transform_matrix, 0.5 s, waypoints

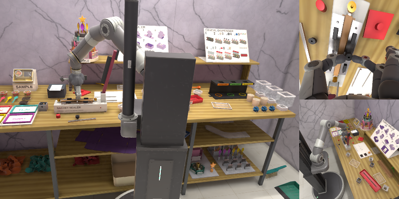R 475 505 93, 8 4 -100, 93 36 9, 15, tips 0 -21 158, 30 111 168, 0 18 161, -30 112 167. Base. Camera -1008 150 739, 91 -8 -40, -6 -100 7
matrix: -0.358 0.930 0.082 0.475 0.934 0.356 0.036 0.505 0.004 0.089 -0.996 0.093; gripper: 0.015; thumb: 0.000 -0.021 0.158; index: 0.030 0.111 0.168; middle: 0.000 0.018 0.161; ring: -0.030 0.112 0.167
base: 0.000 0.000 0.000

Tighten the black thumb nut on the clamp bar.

matrix: 0.688 0.723 0.066 0.476 0.726 -0.686 -0.055 0.502 0.005 0.086 -0.996 0.093; gripper: 0.001; thumb: 0.000 -0.012 0.154; index: 0.030 0.100 0.174; middle: 0.000 0.002 0.152; ring: -0.030 0.097 0.175
